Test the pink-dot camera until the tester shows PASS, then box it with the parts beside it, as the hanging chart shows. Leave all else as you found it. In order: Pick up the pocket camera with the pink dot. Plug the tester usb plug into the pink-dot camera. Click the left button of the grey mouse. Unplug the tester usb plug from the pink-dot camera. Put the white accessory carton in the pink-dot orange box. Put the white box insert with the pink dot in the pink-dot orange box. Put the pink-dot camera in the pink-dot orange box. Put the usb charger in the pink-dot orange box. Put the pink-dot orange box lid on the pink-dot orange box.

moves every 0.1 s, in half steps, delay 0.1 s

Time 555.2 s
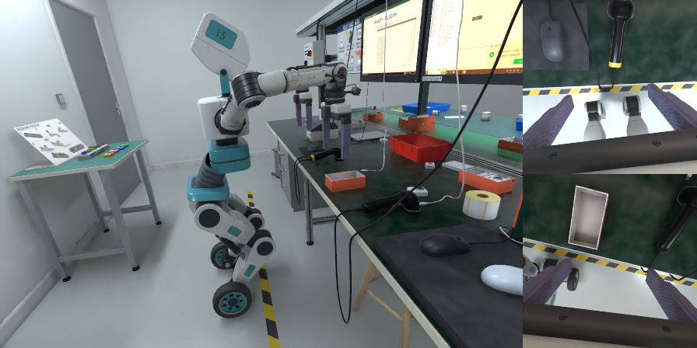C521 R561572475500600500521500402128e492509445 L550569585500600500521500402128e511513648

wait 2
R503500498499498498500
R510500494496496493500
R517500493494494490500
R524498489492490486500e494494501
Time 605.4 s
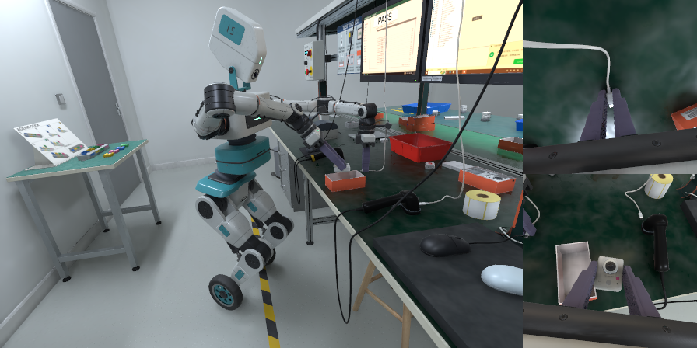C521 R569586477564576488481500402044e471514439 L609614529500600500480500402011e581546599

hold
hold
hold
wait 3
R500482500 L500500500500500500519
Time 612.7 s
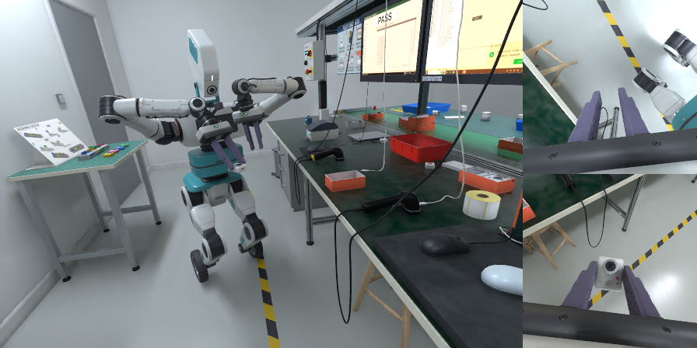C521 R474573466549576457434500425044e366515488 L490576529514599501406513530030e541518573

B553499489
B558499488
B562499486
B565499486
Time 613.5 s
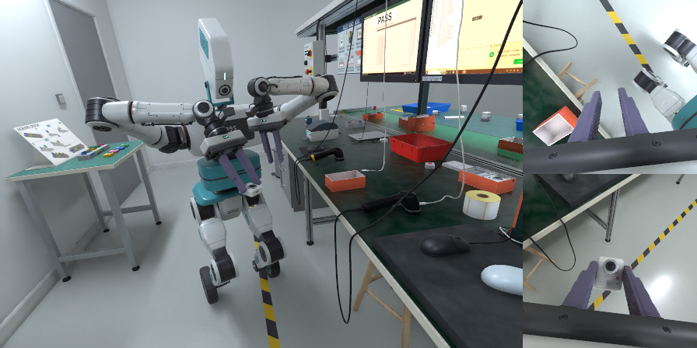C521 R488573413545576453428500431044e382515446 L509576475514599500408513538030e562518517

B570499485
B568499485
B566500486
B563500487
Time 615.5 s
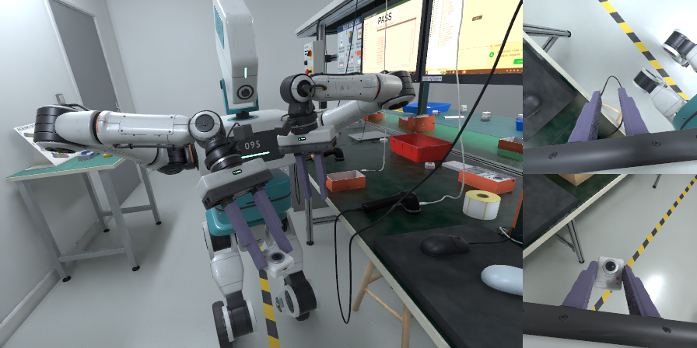C521 R500573340540576448421500439044e399515381 L530576401512599498413512547030e589518432

L571508557495498519540
L583510566494498522540
L590510571494496522540
L593510572493488520540
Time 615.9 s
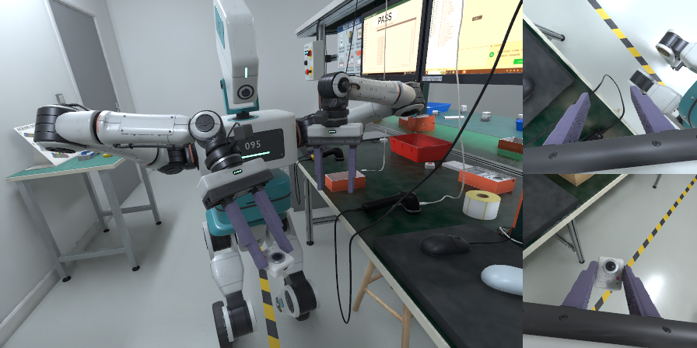C521 R500573340540576448421500439044e399515381 L547578413497600492411501546070e608528453

L593512572494480517540
L596514573494468510540
L597516574496458505540
L597518572496452505535
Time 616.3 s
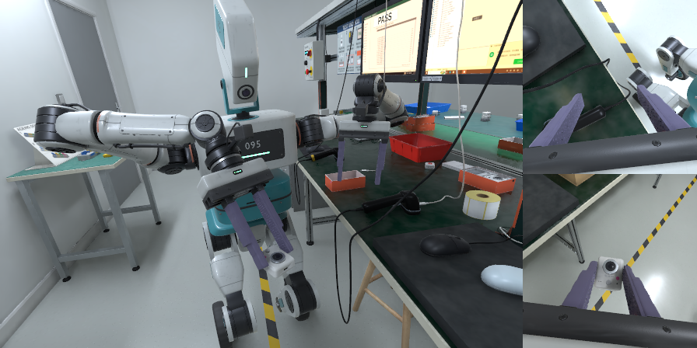C521 R500573340540576448421500439044e399515381 L567581429488598484404493528103e617544490

L599518571496450505500e452566635
L600518572497448504500e443560615
L599518575498448501500e434544603
L601518579503448494500e430506596
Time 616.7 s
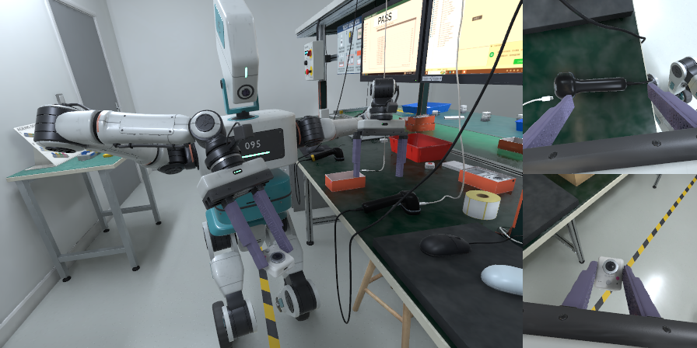C521 R500573340540576448421500439044e399515381 L589585445491597477401488491128e607558521

L603516582508448486500e429470586
L606514583510448481500e425446579
L607514585510446476500e431452561
L607512585508446473500e441476547
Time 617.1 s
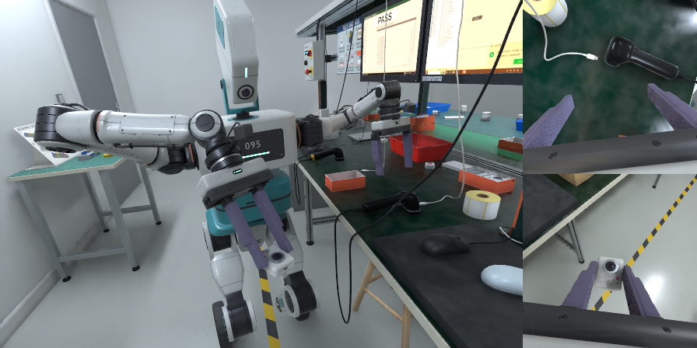C521 R500573340539576448421500439044e399515381 L611589463509598481412499453128e590554541

L609512584504448470500e449494536
L610512583501448469500e457502529
Re500500500 L609510581499448469500e465518520
L608508579495448466500e471524514
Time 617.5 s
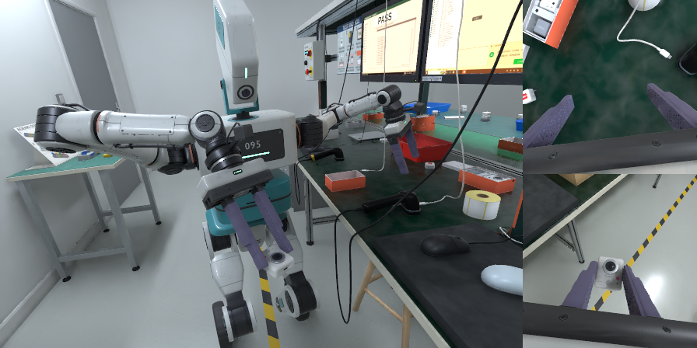C521 R500573340539576448421500439044e399515381 L634592481535593492438517423128e579552549

L611506580491448464500e471522514
L613506574489450467500e487520505
L613508567487454473500
L616510556484458484500
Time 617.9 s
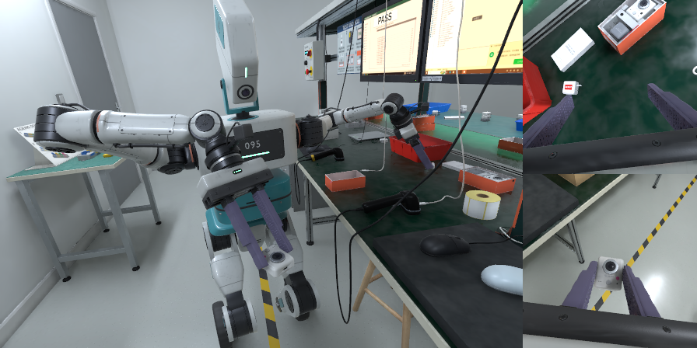C521 R500573340540576448421500439044e399515381 L658593497557582503476520405128e574556552

L618510544482460496500
L620510534481462504500
L617512529482462505500
L603510525487466505500
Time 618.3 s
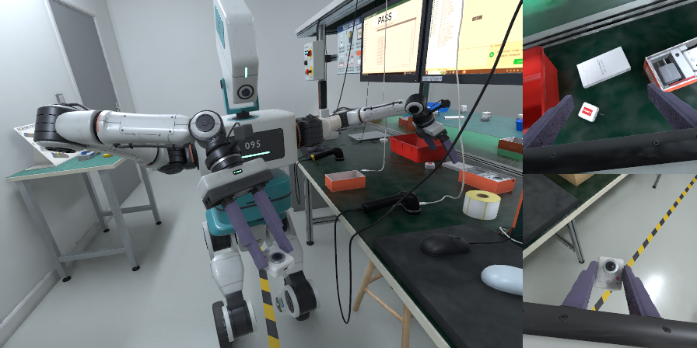C521 R500573340539576448421500439044e399515381 L683595507556583509505508400128e584556545

L586508518489474504500
L560504512492482502500
L536502507496488500500
L517500502
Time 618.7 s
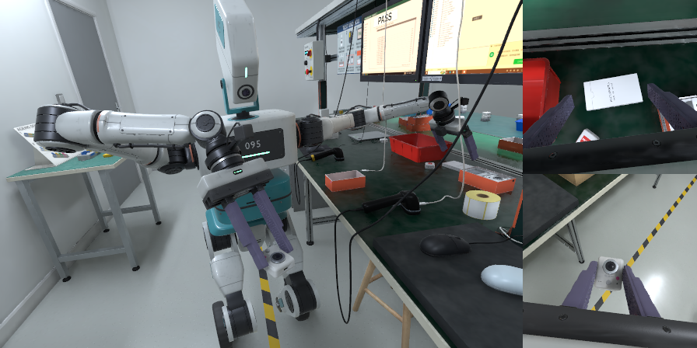C521 R500573340539576448421500439044e399515381 L699597511550586512522500403128e597554534

L506500499
hold
hold
L507518501
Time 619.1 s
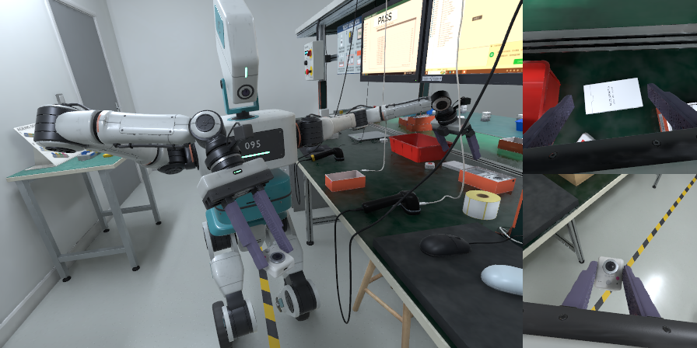C521 R500573340539576448421500439044e399515381 L700597511550585512524500403128e599554532

L514536501
L518552499501498497500
L515556498
L509546500
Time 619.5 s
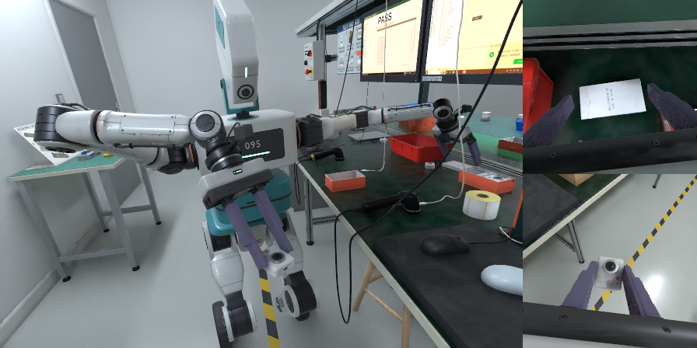C521 R500573340539576448421500439044e399515381 L703606511551585513525500403128e600555531

L503530501
L498514501
hold
hold
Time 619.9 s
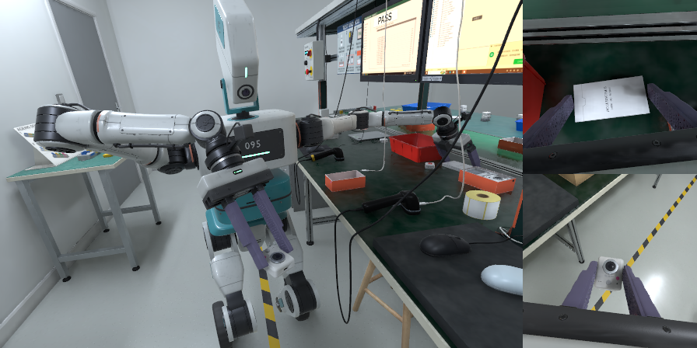C521 R500573340539576448421500439044e399515381 L704612511551585513525500403128e600555531

L500500500
L500500500500500500488
hold
hold
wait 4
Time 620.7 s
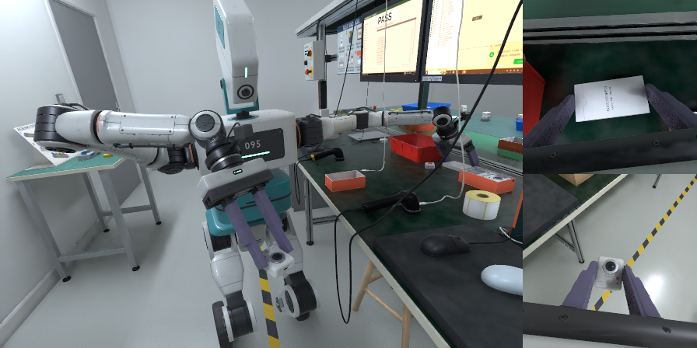C521 R500573340539576448421500439044e399515381 L704612511551585513525500403120e600555531

hold
L500478500
L500454500
L495432498500502500500e500498500
L485424494498504497500
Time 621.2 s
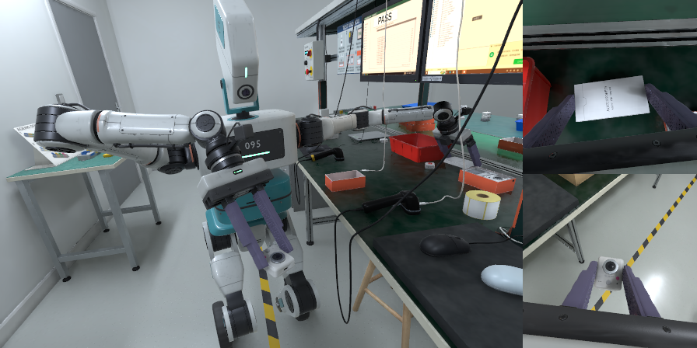C521 R500573340539576448421500439044e399515381 L704605511551585513524500403120e600555531

L457440485495508487500
L430464477493514479500
L410482466491524480500
L396496453491534484500e402536566
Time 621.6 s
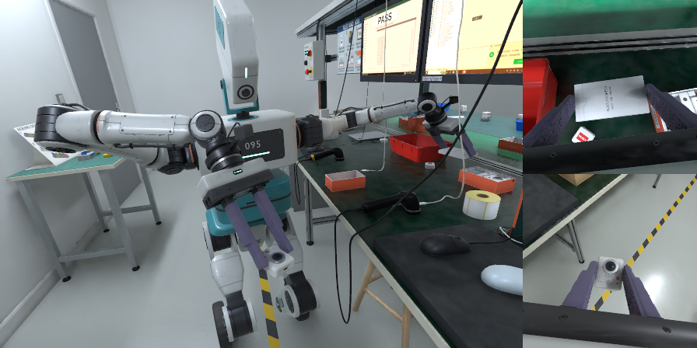C521 R500573340539576448421500439044e399515381 L693593507562578505516494401120e591556540

L394506442494544494500e416536547
L401514434501556506500e444520527
L414518433504562516500e469502515
L425518436506562519500e493496504
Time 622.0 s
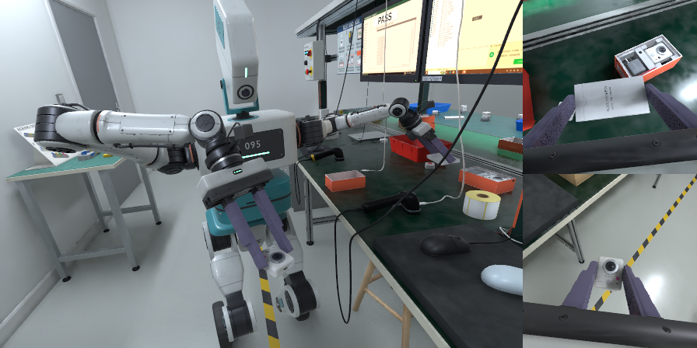C521 R500573340539576448421500439044e399515381 L671594495561577482480493402120e573563551

L431516438505562518500e505502497
L434516439502564515500
L436514444499564510500
L440512451498564505500
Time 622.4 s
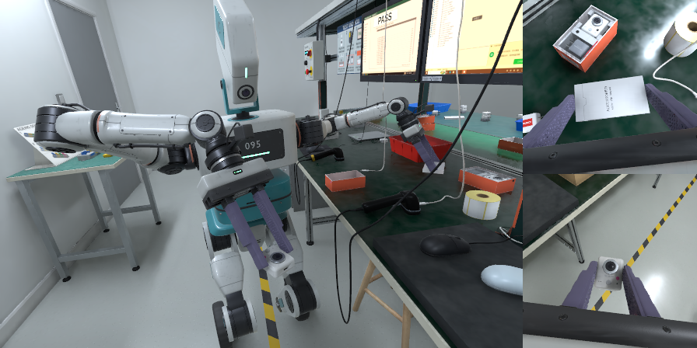C521 R500573340539576448421500439044e399515381 L656598482537584461438491422120e573563551

L444508461502564503500
L448506469503564501500e517508490
L456504479503562494500e516514488
L462502489503562489500e515512489
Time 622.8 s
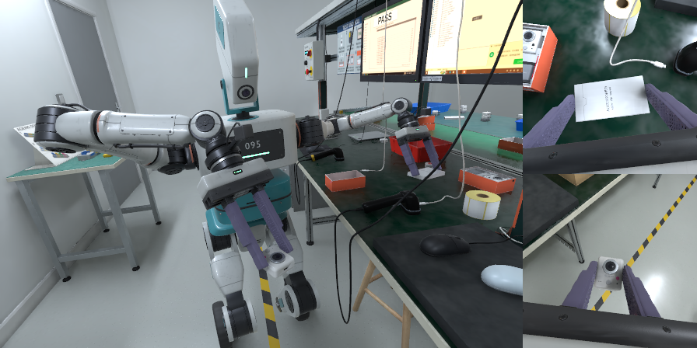C521 R500573340539576448421500439044e399515381 L644599474514585449409491460120e575565550

L468512495503558489500
L474530499501550490500
L481542499501532493500
L491546500500514496500
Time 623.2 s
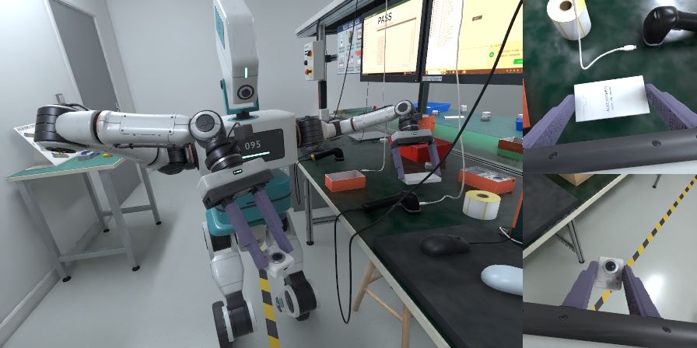C521 R500573340539576448421500439044e399515381 L637604473499585447400499500120e577567548

L500538500
L501528502
L500516500
hold
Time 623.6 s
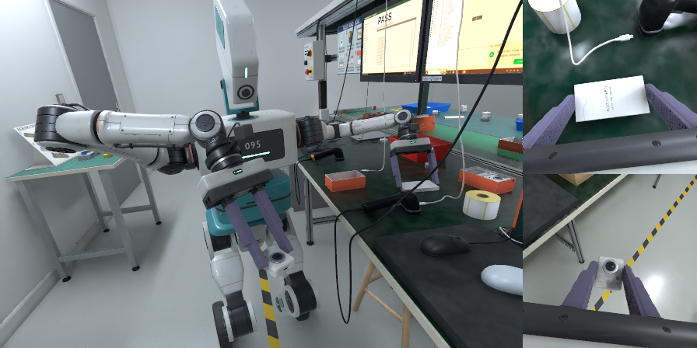C521 R500573340539576448421500439044e399515381 L637611473499585447400500503120e576570548

L500500500
hold
L500500500500500500510
hold
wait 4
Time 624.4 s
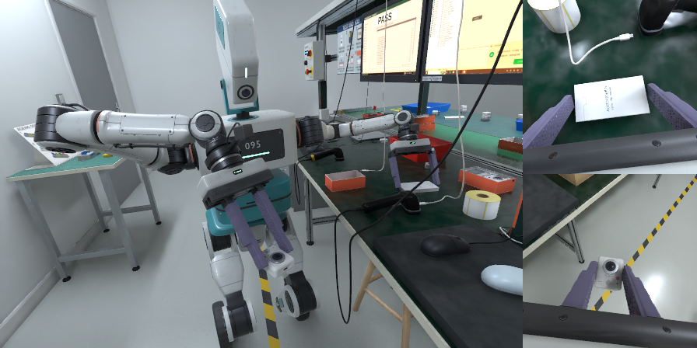C521 R500573340539576448421500439044e399515381 L637611473499585447400500503128e576570548

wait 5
L500488500
L500468500
L496448497e511490496
L491432491503500501500e514482497
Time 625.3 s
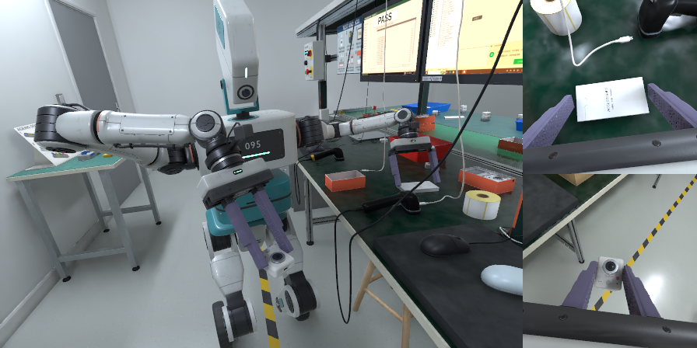C521 R500573340539576448421500439044e399515381 L637608473499585447400500503128e576569548

L468444472506500499500e512480498
L438476447512500498500e505482502
L424478437513500495500e511482496
L423454440509500492500e518480492
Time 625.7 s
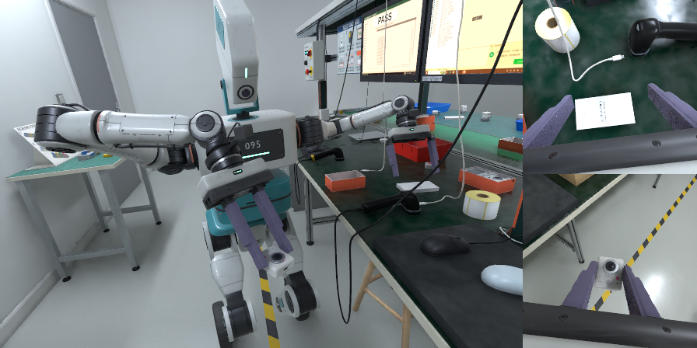C521 R500573340539576448421500439044e399515381 L629598467500588452400501502128e579565548

L425434444505500493500e531478482
L427428443
L427426440495502503500
L429426434490502506500
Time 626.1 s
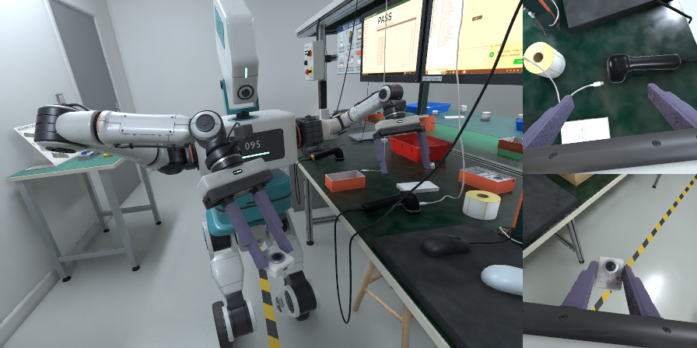C521 R500573340539576448421500439044e399515381 L613585454505590457400507502128e585560545

L434432439489502509500
L442440445487502510500e546488456
L458454457488502507500
L473470472491500505500
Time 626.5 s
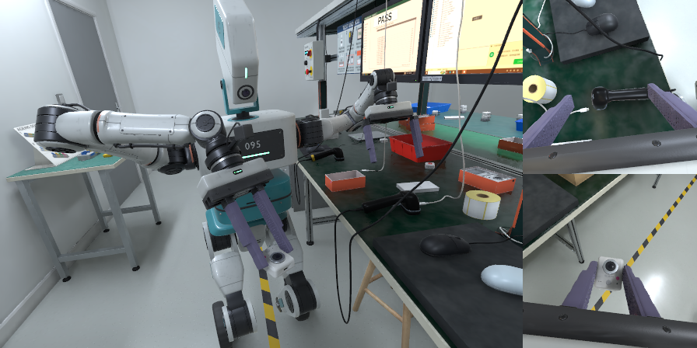C521 R500573340539576448421500439044e399515381 L598570441501587450400502502128e596556536

L485486485
L494494494
hold
hold
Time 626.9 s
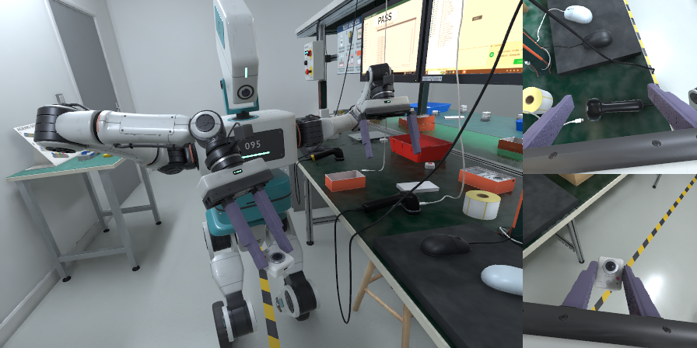C521 R500573340539576448421500439044e399515381 L594566437499585447400501502128e599555532

hold
B495500504
B485500515
B471499530
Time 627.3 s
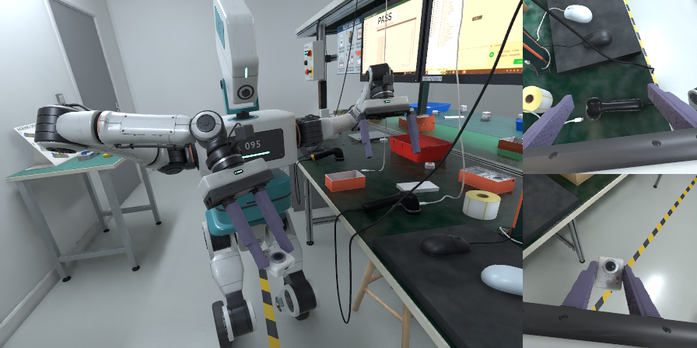C521 R501574341540576449421500438044e399515382 L594566439500585447400500501128e598555533

R502496503 L500500504 B458498544
L500498504 B448498554
L500498504 B443497559
R501498502 B441497561
